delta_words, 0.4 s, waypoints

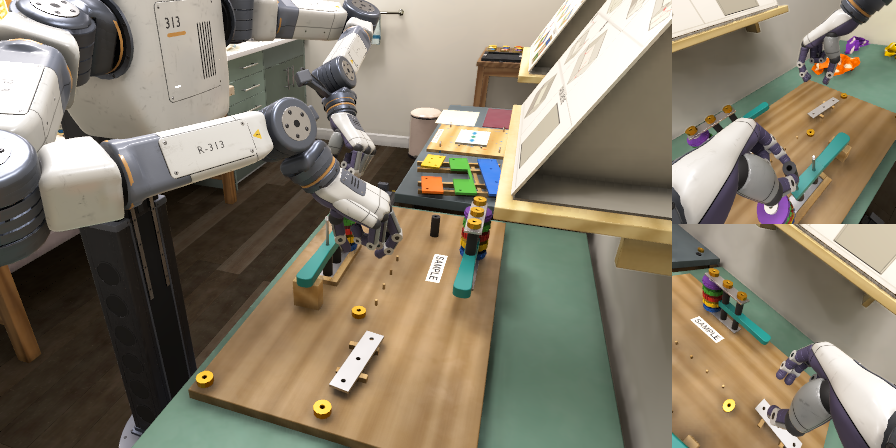R 37 372 639, 2 99 17, 99 0 -11, 35, tips 15 21 124, 23 72 125, 6 72 126, -10 40 66, -21 39 60. L 1 370 873, -30 90 -30, -72 -1 69, 6, tips 16 -31 124, 16 -59 125, 7 -45 63, -10 -42 56, -22 -42 51. Base. Camera 567, 0 46 89, 100 1 0

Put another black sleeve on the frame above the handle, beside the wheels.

R right 1 close 1t500500500i500500500m500500500r500500500l500500500 L down 33 close 6t501489497i502510497m500500500r500500500l500500500 B500500500
